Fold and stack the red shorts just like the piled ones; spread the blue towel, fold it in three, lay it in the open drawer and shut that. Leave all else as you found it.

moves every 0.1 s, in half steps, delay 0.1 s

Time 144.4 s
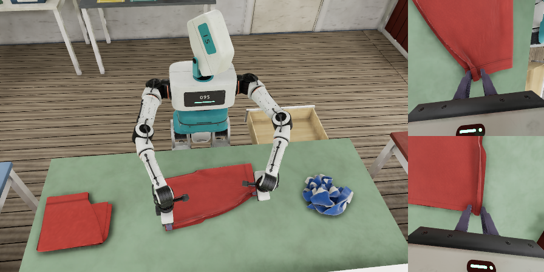C549 R463827399500600500515500401036e436749468 L566826445496591542488458590036e591747486

R501498496500500500509 L500496488500500500508
R501496496 L500494488
R501494496500500500507 L502494488500500500508
R502490498 L502492484498500500500
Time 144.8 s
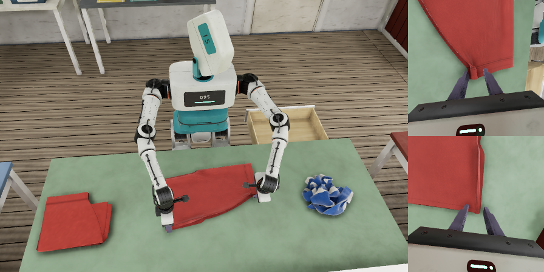C549 R463826398500600500515500401053e438750468 L566825442496591542488458590052e588748485

R500484498500500500508 L501490482496500499507
R498480498 L501488480496500499500
R500478502 L501484482494500499500
R507464517500502500500 L502468490490500499500e520464509
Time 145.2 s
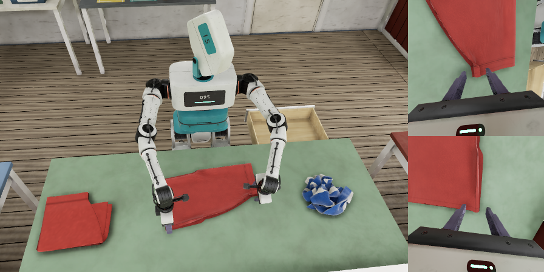C549 R463823397500600500515500401061e439748468 L566823439496591540488460591060e585748484

R511448535500506500500e451448507 L506450499484500498500
R510440543500508500500e449444512 L505442505482500499500
R512442543500508500500e458452514 L503440506482500499500
R514442540502508500500e468460515 L503442506484500498500
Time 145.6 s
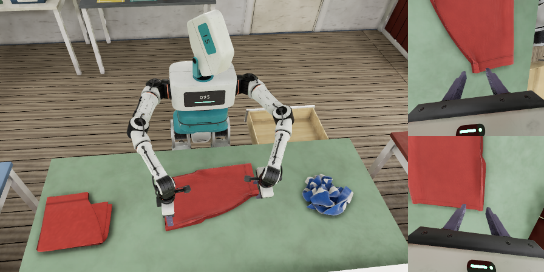C549 R465811405499600499511500401061e427736470 L567812438497596528487472595060e596735490

R512442543502508500500e474460514 L505442505484500498500
R512440541502506500500e478460515 L505440503482500499500
R512442541502506500500 L505440505484500498500
R514442540500508500500 L505442505484500498500
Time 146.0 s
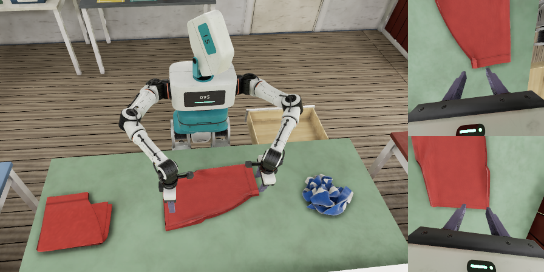C549 R468800413499600500506500400061e423730473 L568800439499599516487484598060e602728495

R512448539500506500500 L505446503484500500500
R507466523502504500500 L502466502
L500490502498500500500
R502502500
